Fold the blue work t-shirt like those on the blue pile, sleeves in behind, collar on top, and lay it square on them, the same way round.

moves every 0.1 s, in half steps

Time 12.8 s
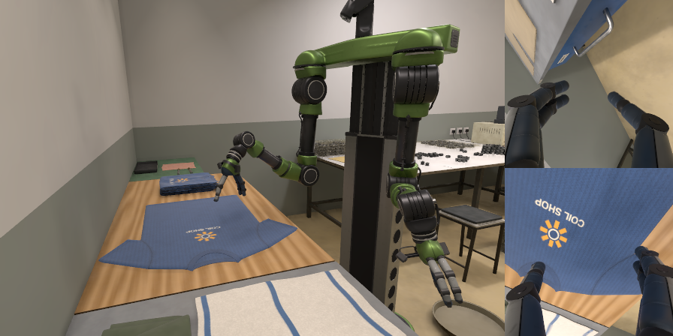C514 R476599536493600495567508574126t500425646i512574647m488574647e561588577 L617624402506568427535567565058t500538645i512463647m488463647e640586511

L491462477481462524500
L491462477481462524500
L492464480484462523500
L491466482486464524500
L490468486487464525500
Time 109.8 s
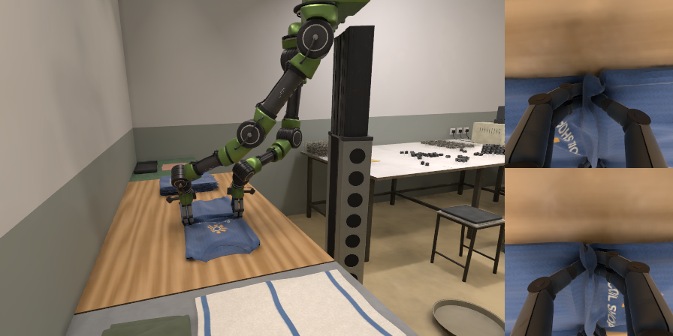C514 R479633563491599494535498406005t500490642i512512644m488513645e547550609 L429633549508600499488502599005t500511642i512489644m488489645e500533519

R502502504 L503500499
R502496504 L503494499504502501500
R503490502498500499500 L503488499504502501500
R503482502497500498500i500481492 L503480499506500502500
R503474502494500498500 L503472499507500500500
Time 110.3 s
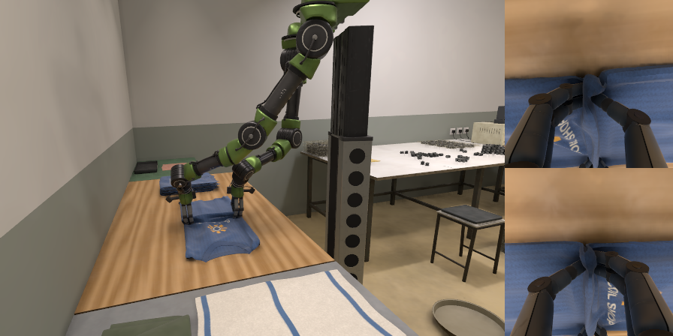C514 R479632564492599494535497406005t500490642i512511644m488513645e547550610 L429632549508600501489500599005t500511642i512489644m488489645e502535518

R503466502493500500500 L503464499509500501500
R503460502493500500500 L503458499511500502500
R502454501493500500500 L504452498512500503500
R502448501493500500500 L501446498514500505500
R502444501491500499500 L504444498514500505500
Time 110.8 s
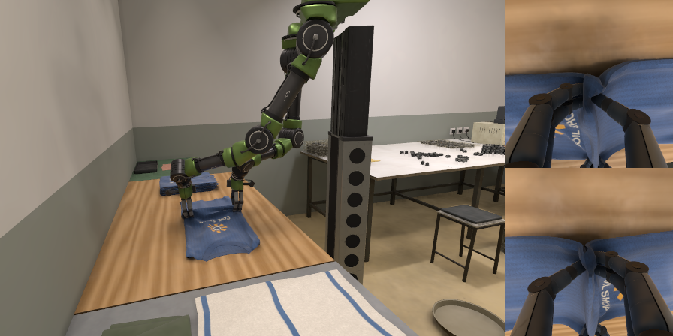C514 R479623564492599488535492407005t500490642i512511644m488513645e550550613 L429623548506599509489492599005t500511642i512489644m488489644e508539515

R502442501491502499500 L503442499514500505500
R502440501491502499500 L503440499514500505500
R502440501493500500500 L501440498511500505500
R502440501494500501500 L501440498511500505500
R502440501494500501500 L504440498509500504500
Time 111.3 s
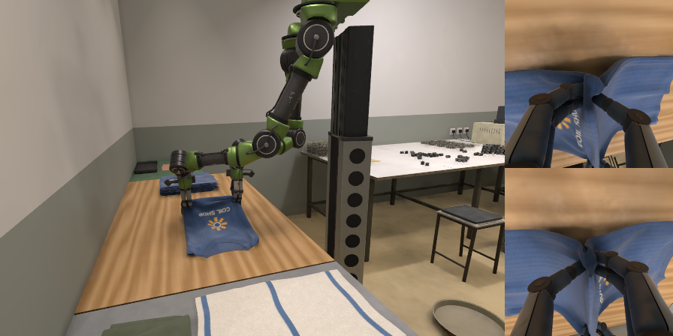C514 R479611564493598483535486407005t500490642i512511644m488513645e553551616 L429611548502598518489482598005t500511642i512490644m488489644e514542513

R502440501494500501500 L504440498509498504500
R502440501493500503500 L504438498509498504500
R503440502493498503500 L502440497509498504500
R502440504493498503500 L502438497508498506500
R502440504 L501438498507496505500
